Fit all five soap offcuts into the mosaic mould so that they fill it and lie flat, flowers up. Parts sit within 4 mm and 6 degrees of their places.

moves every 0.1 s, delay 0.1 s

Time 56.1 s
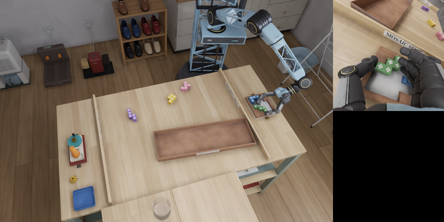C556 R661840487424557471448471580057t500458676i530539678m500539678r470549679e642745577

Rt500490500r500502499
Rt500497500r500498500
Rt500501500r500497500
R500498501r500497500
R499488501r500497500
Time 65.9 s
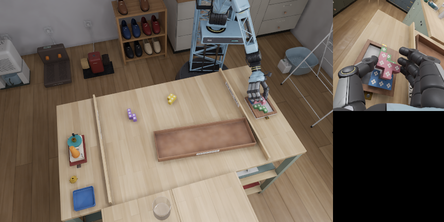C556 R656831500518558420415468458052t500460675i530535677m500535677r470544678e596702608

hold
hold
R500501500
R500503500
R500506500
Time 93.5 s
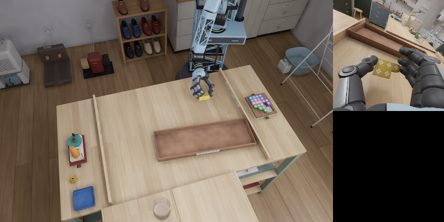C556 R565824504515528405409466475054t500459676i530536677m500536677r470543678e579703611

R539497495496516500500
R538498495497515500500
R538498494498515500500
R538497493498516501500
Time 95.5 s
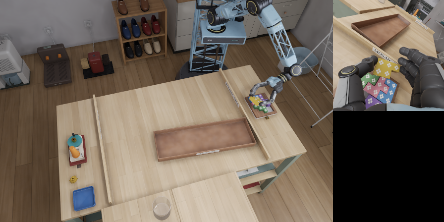C556 R649823492424548457438468572054t500459676i530536677m500536677r470543678e638722593

R543510492505518488500
R538513493505516488500
R526514495503511491500
R515514496501507494500
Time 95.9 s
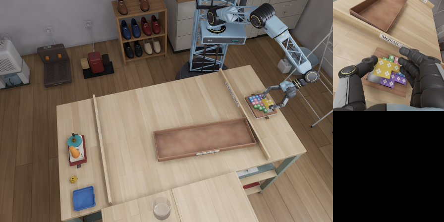C556 R666828490425564480452471583054t500459676i530536677m500536677r470543678e646738584

R506510498
hold
hold
R499501500
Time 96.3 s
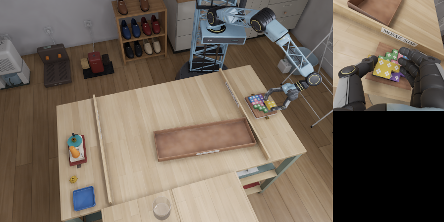C556 R669831489427566483455472585054t500459676i530536677m500536677r470543678e648744581

hold
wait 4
R499502500500500499500
R500504499500498497500
R500505499500498496500
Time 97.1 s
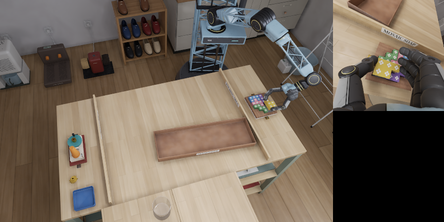C556 R669831489427566482454472585054t500459676i530536677m500536677r470543678e648744581

R500505500
R500505500500499499500
R500506500
R500505501
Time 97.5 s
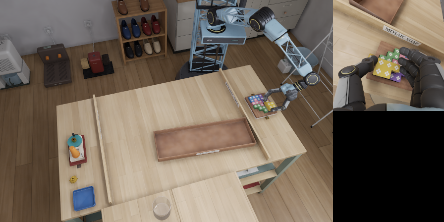C556 R669833488430568481452474584054t500459676i530536677m500536677r470543678e646742581

R499505501500501500500
R498505502
R498505502500501500500
R498505502500501500500
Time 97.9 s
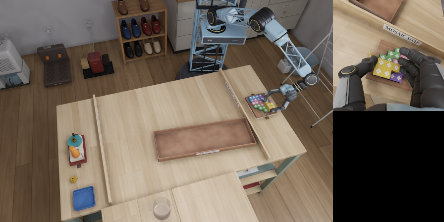C556 R669835489430568481452474584054t500459676i530536677m500536677r470543678e646743580

R499504500501501500500
R500504499503501500500
R500503498505500501500
R501504498507500502500
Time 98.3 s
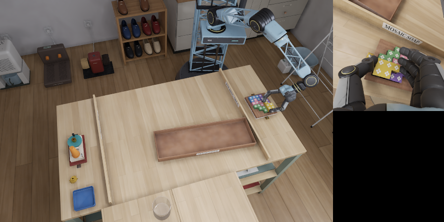C556 R668836489429569483453472584054t500459676i530536677m500536677r470543678e646744580

R501505497507500502500
R501504498506500502500
R500503499
hold
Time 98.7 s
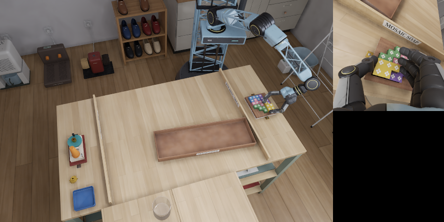C556 R669838488428568489454464581054t500459676i530536677m500536677r470543678e648750577

R499501500500500500500
hold
hold
hold
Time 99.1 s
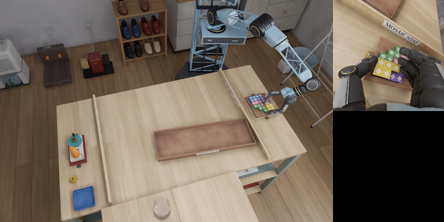C556 R668838488427568490454463581054t500459676i530536677m500536677r470543678e648751577

R500500501499500500500
R500498503495500499500
R499496504491500499500
R499495505490500498500
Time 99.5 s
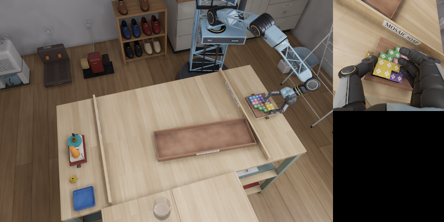C556 R669838488427568488454465582054t500459676i530536677m500536677r470543678e648750577

R499498504493500499500
R500500501498500500500
R501502499503500501500
R501504498506500501500
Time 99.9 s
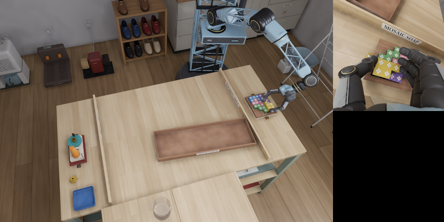C556 R668836490428567482454473585054t500459676i530536677m500536677r470543678e647744580

R500504498507500501500
R500504497507500502500
R500504498505500502500
R500503499503500501500
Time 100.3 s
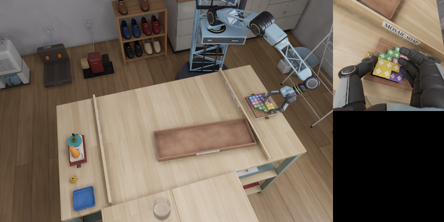C556 R668837489427567488454465582054t500459676i530536677m500536677r470543678e648749578

hold
hold
hold
R500491500
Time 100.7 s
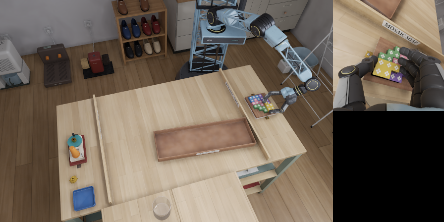C556 R668838488426567490455463581054t500459676i530536677m500536677r470543678e648751577

R500483500499499500500
R500488501496499499500
R500500502494499497500
R500500501493500496500
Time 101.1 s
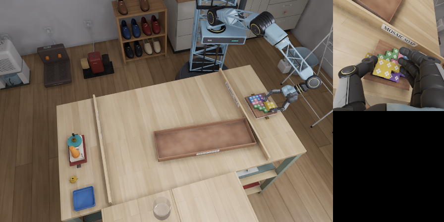C556 R669833489427567487454465581054t500459676i530536677m500536677r470543678e648748578

R500492501492500496500
R500490502
hold
R500501500500500499500
